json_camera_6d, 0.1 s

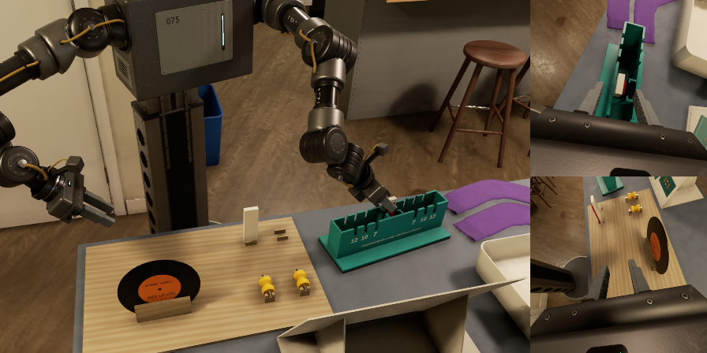R -333 80 1070, 66 47 58, 25 59 -76, 34. L 303 60 1291, 58 45 68, 40 57 -72, 52. Base. Camera 956, 3 -79 -61
{"right": {"position": [-0.333, 0.080, 1.070], "rotation": [0.706, -0.652, -0.275, 0.252, 0.595, -0.763], "gripper": 0.034}, "left": {"position": [0.303, 0.060, 1.291], "rotation": [0.708, -0.689, -0.153, 0.400, 0.571, -0.717], "gripper": 0.052}, "base": [0.000, 0.000, 0.000]}

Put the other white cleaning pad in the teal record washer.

{"right": {"position": [-0.333, 0.080, 1.070], "rotation": [0.706, -0.653, -0.273, 0.253, 0.594, -0.764], "gripper": 0.034}, "left": {"position": [0.298, 0.056, 1.286], "rotation": [0.710, -0.687, -0.155, 0.396, 0.572, -0.719], "gripper": 0.052}, "base": [0.000, 0.000, 0.000]}
